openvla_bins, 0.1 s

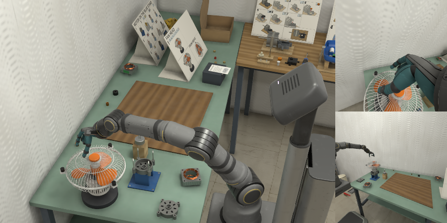R -317 136 1525, -42 85 31, -50 -51 70, 40, tips 13 3 105, 13 75 106, 6 36 62. Base. Camera 1297, -1 -81 -59

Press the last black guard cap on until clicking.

done
